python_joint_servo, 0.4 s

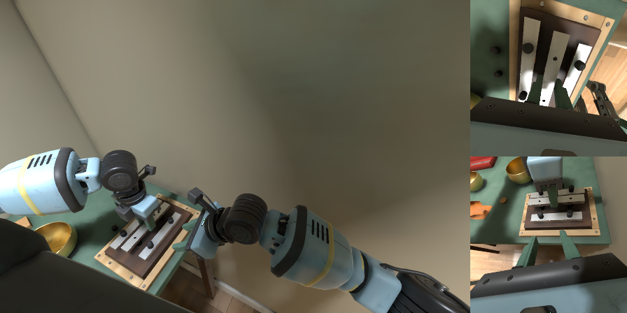R joints 66 1 -77 97 60 -57 -8, 322 228 961, -6 74 -67, 100 7 0, 44. L joints 60 75 -62 124 74 -84 39, 343 365 919, -1 0 -100, -13 -99 0, 23. Torso joints 494. Base. Camera 126 27 1428, 73 24 -64, 32 -95 0
right.servo_j([1.157, 0.011, -1.339, 1.690, 1.050, -0.989, -0.146])
right.gripper.move(0.044)
left.servo_j([1.045, 1.313, -1.089, 2.156, 1.287, -1.460, 0.679])
left.gripper.move(0.023)
torso.move(0.494)
base.move(0.000, 0.000, 0.000)

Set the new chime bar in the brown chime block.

left.servo_j([1.073, 1.310, -1.148, 2.143, 1.274, -1.431, 0.680])
left.gripper.move(0.000)
